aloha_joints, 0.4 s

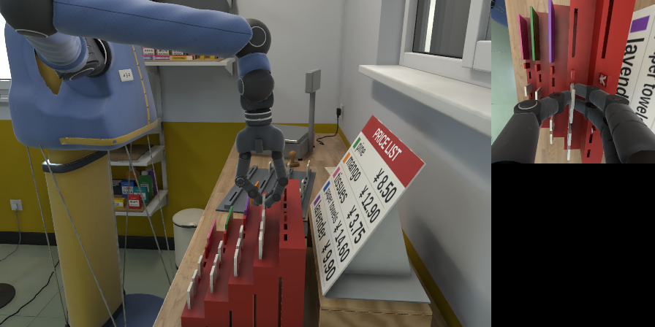R joints 117 60 -123 96 -76 10 115, 771 -540 219, 7 1 -100, 98 16 7, 0, tips 0 -12 176, 15 10 178, -15 10 178. Torso joints 832. Base. Camera 950 -1421 586, -23 92 -30, 97 24 -1
[2.044, 1.051, -2.150, 1.676, -1.319, 0.173, 2.002, 0.00, 0.000, -0.012, 0.176, 0.015, 0.010, 0.178, -0.015, 0.010, 0.178, 0.832, 0.000, 0.000, 0.000]

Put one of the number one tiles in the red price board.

[2.028, 1.052, -2.150, 1.675, -1.306, 0.164, 2.004, 0.00, 0.000, 0.013, 0.163, 0.015, -0.011, 0.168, -0.015, -0.008, 0.169, 0.832, 0.000, 0.000, 0.000]
